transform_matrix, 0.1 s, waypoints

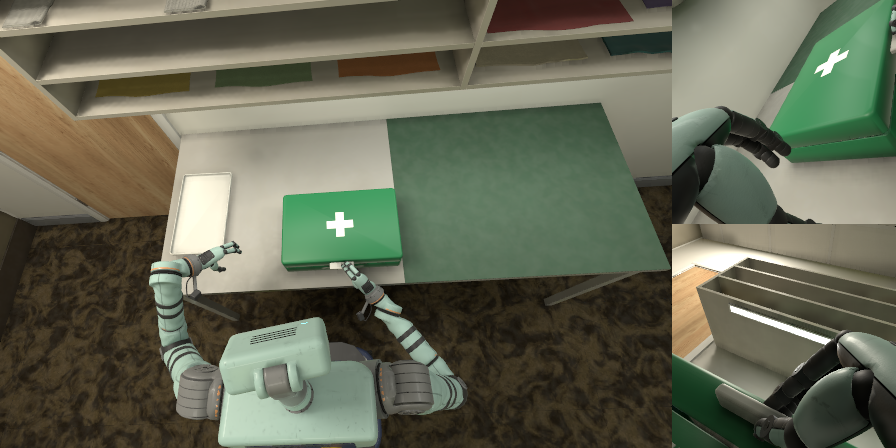R 428 -101 88, 75 63 -22, 18 13 98, 5, tips 12 25 104, 15 42 105, 3 44 104. L 445 246 182, 13 -24 -96, -69 68 -26, 59, tips 13 -3 104, 18 -76 106, 3 -75 105. Base. Camera 100 -140 1209, 40 5 -92, -4 -100 -7
right matrix: -0.642 0.176 0.746 0.428 0.766 0.128 0.630 -0.101 0.015 0.976 -0.218 0.088; gripper: 0.005; thumb: 0.012 0.025 0.104; index: 0.015 0.042 0.105; middle: 0.003 0.044 0.104
left matrix: -0.717 -0.685 0.130 0.445 -0.694 0.681 -0.235 0.246 0.073 -0.259 -0.963 0.182; gripper: 0.059; thumb: 0.013 -0.003 0.104; index: 0.018 -0.076 0.106; middle: 0.003 -0.075 0.105
base: 0.000 0.000 0.000

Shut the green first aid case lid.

right matrix: -0.642 0.175 0.746 0.427 0.766 0.132 0.629 -0.102 0.012 0.976 -0.219 0.086; gripper: 0.000; thumb: 0.015 0.043 0.098; index: 0.017 0.029 0.099; middle: 0.003 0.041 0.103
left matrix: -0.717 -0.685 0.130 0.445 -0.694 0.681 -0.235 0.246 0.072 -0.259 -0.963 0.182; gripper: 0.060; middle: 0.003 -0.076 0.105
base: 0.000 0.001 0.000
